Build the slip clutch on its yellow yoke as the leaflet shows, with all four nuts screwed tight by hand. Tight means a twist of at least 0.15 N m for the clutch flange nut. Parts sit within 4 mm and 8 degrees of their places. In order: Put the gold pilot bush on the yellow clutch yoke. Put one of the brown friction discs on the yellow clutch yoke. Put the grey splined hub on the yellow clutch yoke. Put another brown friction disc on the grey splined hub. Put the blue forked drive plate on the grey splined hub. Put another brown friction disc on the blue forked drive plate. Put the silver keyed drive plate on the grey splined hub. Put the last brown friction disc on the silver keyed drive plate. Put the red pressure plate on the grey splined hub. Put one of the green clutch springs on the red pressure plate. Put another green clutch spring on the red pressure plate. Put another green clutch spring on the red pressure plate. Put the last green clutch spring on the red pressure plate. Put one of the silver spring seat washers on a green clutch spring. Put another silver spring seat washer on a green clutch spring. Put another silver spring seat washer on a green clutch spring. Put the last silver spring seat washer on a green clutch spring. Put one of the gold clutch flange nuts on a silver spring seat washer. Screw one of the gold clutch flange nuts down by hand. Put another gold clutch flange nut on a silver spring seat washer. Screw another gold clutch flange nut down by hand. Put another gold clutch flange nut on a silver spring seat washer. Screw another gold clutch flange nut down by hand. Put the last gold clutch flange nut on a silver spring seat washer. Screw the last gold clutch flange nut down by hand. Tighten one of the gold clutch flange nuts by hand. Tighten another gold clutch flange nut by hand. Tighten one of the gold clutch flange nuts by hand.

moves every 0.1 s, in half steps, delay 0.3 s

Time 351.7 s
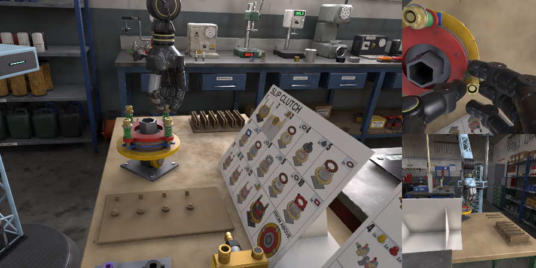C524 R474568458500600500550500587013t500485674i530507674m500522679r470507674e396415437

R500498500500502500500
R500496500500492500500t500497499i500504500m500503499r500504500
R498486499t500492501i500511502m500506500r500511502
R496474499500494500500t500487501i500516503m500508499r500516503
R478462496500492500500t500489502i500516503m500505500r500515503
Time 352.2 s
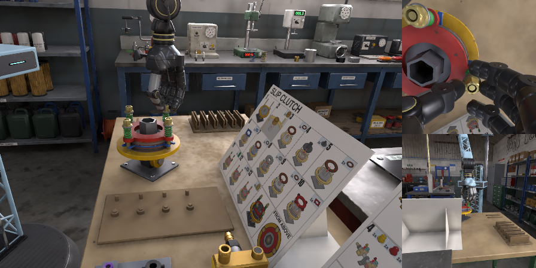C524 R474568458500600501547499588018t500483674i530508674m500524679r470508674e396414437

R456458492500484500500i500511502m500502499r500511502
R423468488500472500500i500506501m500499500r500506501
R400484486500464500500i500503501m500498500
R400504486501464502500t500499500
R417520487501470502500
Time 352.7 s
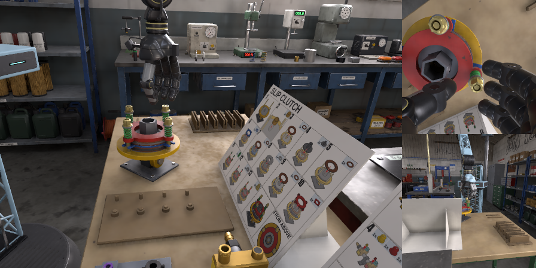C524 R467560457501600501538499593036t500471676i530526677m500530678r470526677e389409436

R450534492499482502500i500501500r500501500
R476542497501490502500
R492536500
R498526499
hold
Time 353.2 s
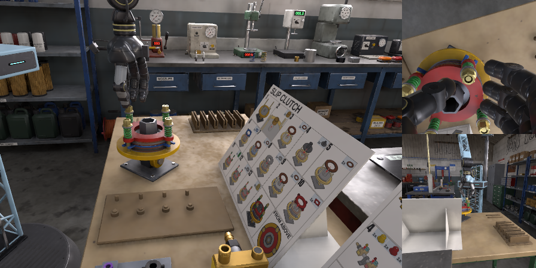C524 R447563454500600500513500599036t500470676i530528678m500529678r470528678e378403433

hold
hold
hold
R502500499498486499500t500503500i500497500m500496500r500497500
R502500499498474499500t500507500i500493500m500492500r500494500e503504489
R501500498498484501500t500510500i500490500m500489500r500491500
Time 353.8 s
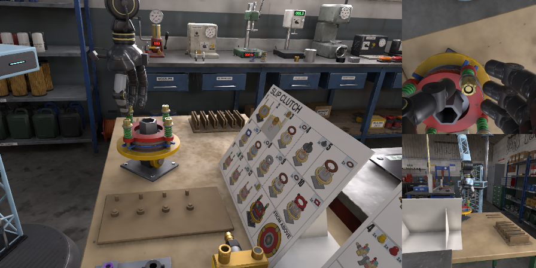C524 R447568454500600501512499599036t500470676i530529678m500529678r470528678e382405432

R500500494500502500500t500512500i500488500m500488499r500489500
R501500496500508500500t500510500i500490500m500494499r500490500
Rt500505500i500495500m500499499r500496500
Rt500501500i500499500m500498499
R499500498500506500500t500507497i500497499m500493498r500498499
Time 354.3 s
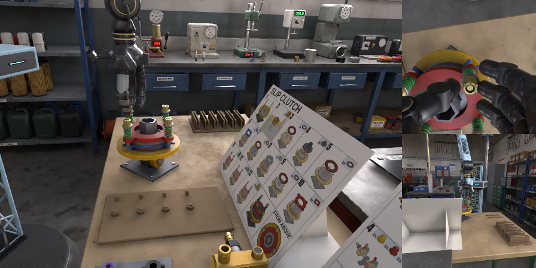C524 R447568454500600500503500600019t500478676i530520678m500520679r470520678e382405431

R498500499500534500500t500514493i500494497m500488496r500494497
R498500499500566500500t500518491i500491496m500485495r500492496
R498500499500582500500t500516492r500494497
R496500499499586498500t500516493m500484495r500496499
R496500501499586498500
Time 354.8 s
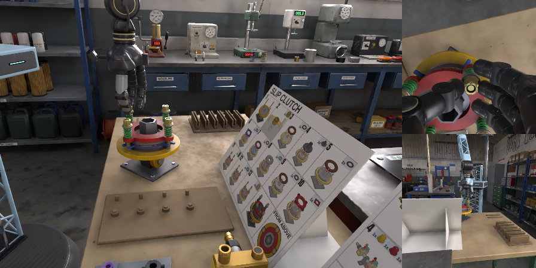C524 R447568453500600500514500599014t500483675i530513677m500521679r470514677e382405432

R496498501498584501500i500499500m500483494r500498500
R499500502499584502500
R499500502500584500500
R499500502500586500500t500514494
R499500502500580500500
